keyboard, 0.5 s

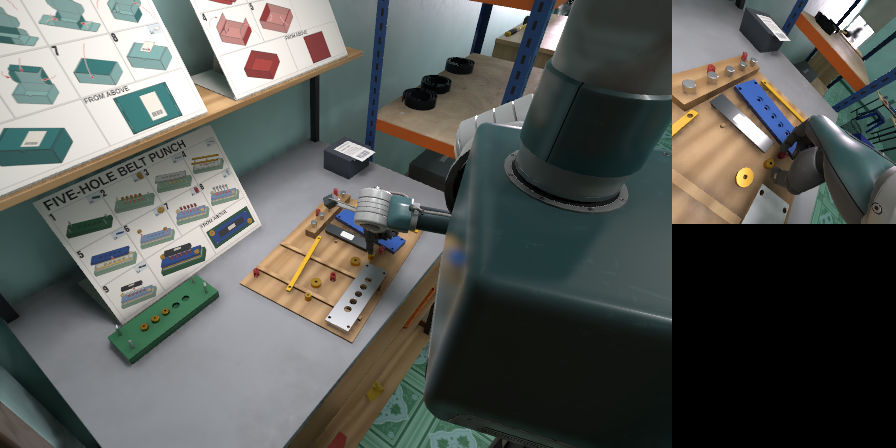R 115 680 707, -1 100 0, 39 0 92, 15, tips 15 26 124, 16 68 125, 6 44 74, -10 40 66, -21 39 59. Base. Camera 736, 2 66 75, 100 -3 0

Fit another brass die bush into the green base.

> a2 w1 x1
